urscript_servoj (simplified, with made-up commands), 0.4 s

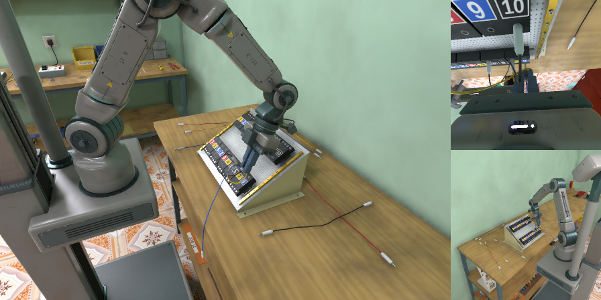R joints 28 27 10 109 -13 66 -12, 422 -169 123, -38 -1 -92, 2 -100 0, 7. Torso joints 484. Base. Camera 124 -675 564, 35 76 -55, 91 -41 1
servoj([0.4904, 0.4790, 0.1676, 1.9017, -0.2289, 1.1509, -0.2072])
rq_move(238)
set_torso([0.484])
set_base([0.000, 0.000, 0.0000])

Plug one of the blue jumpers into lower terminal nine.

servoj([0.4949, 0.4249, 0.1711, 1.8815, -0.2146, 1.2219, -0.2275])
rq_move(255)
set_base([0.000, 0.000, 0.0001])
